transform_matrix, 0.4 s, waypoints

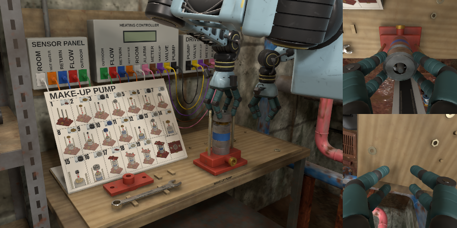R 358 -330 126, 1 0 -100, 100 2 1, 33, tips 18 -25 131, 19 25 131, -19 25 132, -19 -24 131. L 377 -55 198, 0 0 -100, -24 -97 0, 39, tips 19 27 130, 19 -28 131, -19 -28 131, -19 29 131. Base. Camera -110 757 464, 63 -73 -28, -76 -65 0
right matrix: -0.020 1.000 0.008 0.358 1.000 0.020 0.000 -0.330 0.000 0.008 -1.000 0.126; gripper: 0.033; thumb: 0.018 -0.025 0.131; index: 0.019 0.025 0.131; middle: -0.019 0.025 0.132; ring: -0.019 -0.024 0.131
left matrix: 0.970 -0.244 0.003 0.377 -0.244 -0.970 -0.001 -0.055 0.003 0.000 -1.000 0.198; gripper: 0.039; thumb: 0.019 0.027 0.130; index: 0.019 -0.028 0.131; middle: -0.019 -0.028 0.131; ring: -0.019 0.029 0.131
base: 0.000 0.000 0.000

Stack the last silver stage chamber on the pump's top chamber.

right thumb: 0.018 -0.024 0.132
left matrix: 0.970 -0.244 0.003 0.377 -0.244 -0.970 -0.001 -0.055 0.003 0.000 -1.000 0.184; gripper: 0.024; thumb: 0.019 0.014 0.127; index: 0.019 -0.005 0.123; middle: -0.019 -0.005 0.123; ring: -0.019 0.005 0.123
